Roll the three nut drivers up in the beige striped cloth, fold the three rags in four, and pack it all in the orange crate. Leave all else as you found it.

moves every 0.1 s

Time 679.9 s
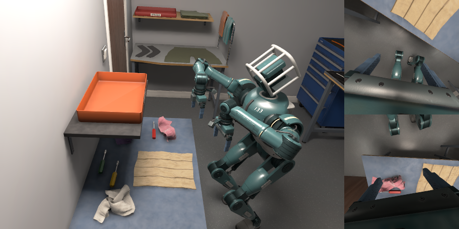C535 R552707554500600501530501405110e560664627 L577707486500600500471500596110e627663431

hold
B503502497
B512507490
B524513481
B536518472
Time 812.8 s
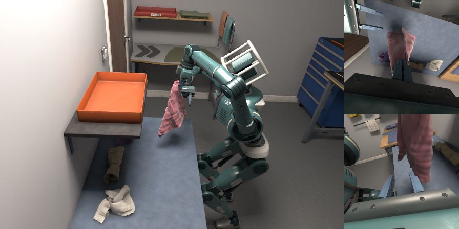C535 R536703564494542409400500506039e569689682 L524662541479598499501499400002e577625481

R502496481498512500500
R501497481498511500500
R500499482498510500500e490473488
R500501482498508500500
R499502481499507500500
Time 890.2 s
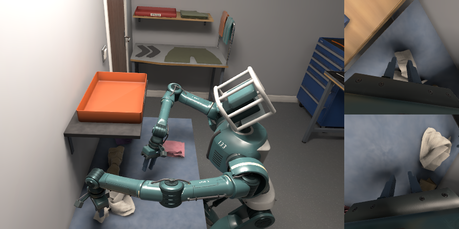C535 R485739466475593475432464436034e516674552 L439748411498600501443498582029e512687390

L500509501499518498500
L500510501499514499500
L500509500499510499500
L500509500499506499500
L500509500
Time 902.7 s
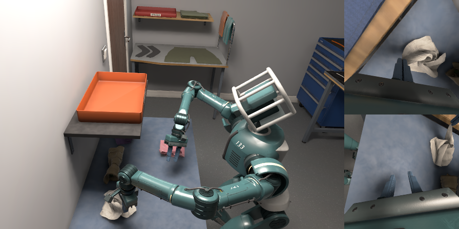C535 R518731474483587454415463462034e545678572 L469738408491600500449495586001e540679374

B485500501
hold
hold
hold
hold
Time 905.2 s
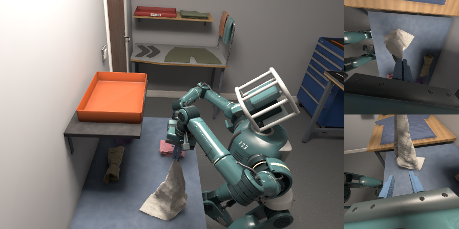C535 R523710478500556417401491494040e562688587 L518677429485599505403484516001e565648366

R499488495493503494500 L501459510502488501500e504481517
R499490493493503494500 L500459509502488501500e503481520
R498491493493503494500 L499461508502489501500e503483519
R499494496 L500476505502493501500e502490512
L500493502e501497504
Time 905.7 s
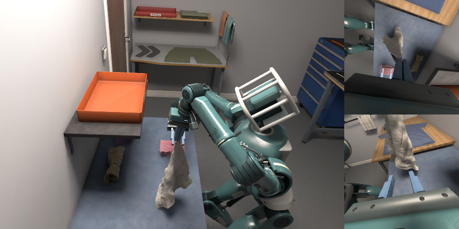C535 R522705476501547412400500499040e562689587 L518660433482598505402482498001e567639375

R500499500500500500500
hold
R500500500
hold
L499500499
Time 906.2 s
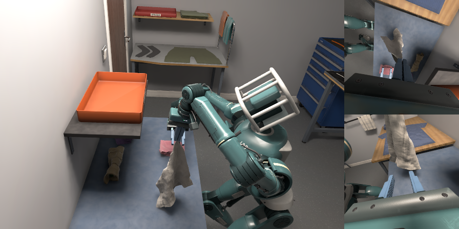C535 R522705476501547412400500499040e562689587 L518660433482598505402482498001e567639376

R500501500
hold
L500501500
hold
hold
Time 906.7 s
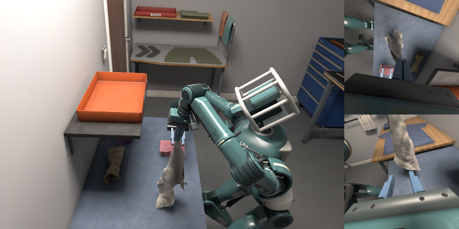C535 R522705476501547412400500499040e562689587 L518660433482598505402482498001e567639375

hold
hold
hold
hold
hold
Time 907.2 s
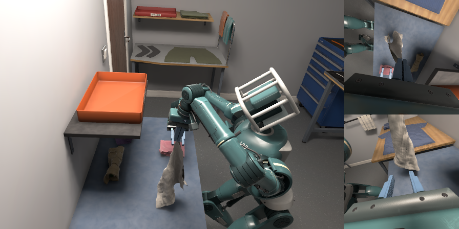C535 R522705476501547412400500499040e562689587 L518660433482598505402482498001e567639375

hold
hold
hold
hold
hold
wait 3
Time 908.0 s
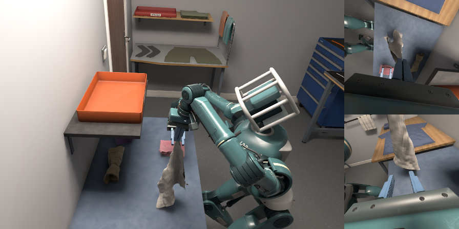C535 R522705476501547412400500499040e562689587 L518660433482598505402482498001e567639375

hold
hold
hold
hold
hold
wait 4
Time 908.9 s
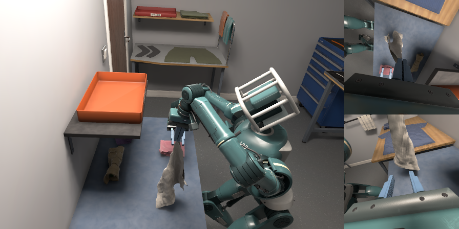C535 R522705476501547412400500499040e562689587 L518660433482598505402482498001e567639375

hold
hold
hold
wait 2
R500501498500503500500 L500499500501492500500
R501501496499506500500 L500498500502485499500
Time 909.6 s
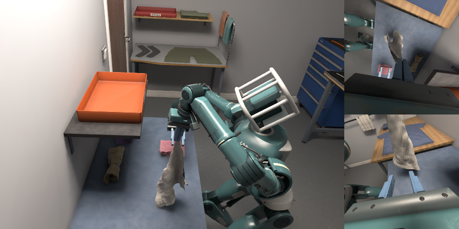C535 R522705475498547412400500502040e562689587 L518660433482598505402483490001e567639376

R502500495499506500500 L501497500503483499500
R501501495500506500500 L501497500503483500500
R501501495500507500500 L501498500503482500500
R501501496499507500500 L501498500503482500500
R501501496499506500500 L501498500503483500500
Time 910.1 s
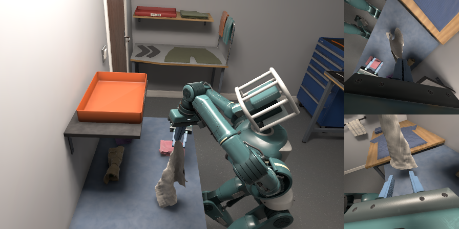C535 R523706472487546412401500515040e563686588 L518659433481598504411485457001e569637376

R501501495499506500500 L500498500503483499500e506494503
R502501495500506500500 L500498500503483499500
R501500496500506501500e502486500 L501498500503483500500
R501501496500507500500 L501498500502483500500
R502501495499507500500 L501498500502482500500
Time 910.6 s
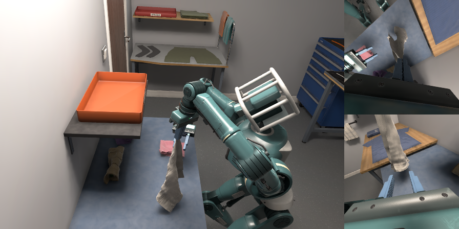C535 R523706470476545414404500527040e564680587 L518658433481598503430489430001e572634378

R501501496499506500500 L501497500503482500500
R502501496500506500500 L501498500503483500500
R502501496500506500500 L500498500503483499500
R502501496499506500500e498492496 L501498500503483499500
R501502496500506500500e496496496 L501498500503483500500
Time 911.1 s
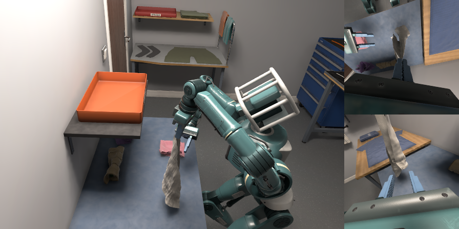C535 R524707467466544417407499538040e563675585 L519656433482598502457494410001e573632379

R501501495500507500500e494501497 L501498499503483500500
R501501496499507500500 L501498500503483500500
R501501496499506500500 L501498500503483500500
R502501496500506500500 L501498500503483500500
R501501496500507500500 L501498500503482500500e506494505
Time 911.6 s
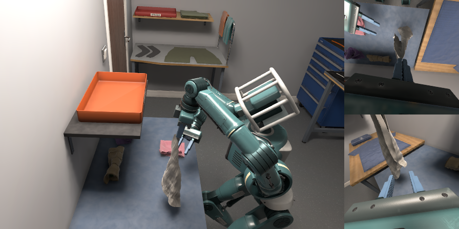C535 R525707465455544422413499549040e559677583 L519655433481598501489499401001e576631380

R501501496499507500500 L501498500503482499500
R502501496499506500500 L501497500503483499500
R501501496500506500500 L500498500503483500500
R501501496500506500500 L501498500502483500500
R502501496500507500500 L501498500502483500500
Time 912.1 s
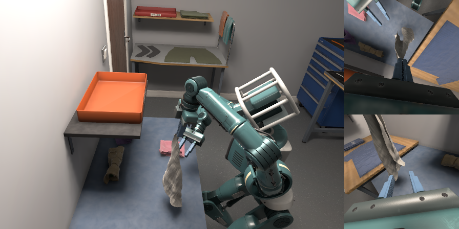C535 R526708463446543428420500560040e554680578 L520654433482598500523504403001e578628383

R501501496499506500500 L501498500503484500500
R501500498499504500500 L500499500502490500500
L500499500
R500500500
hold
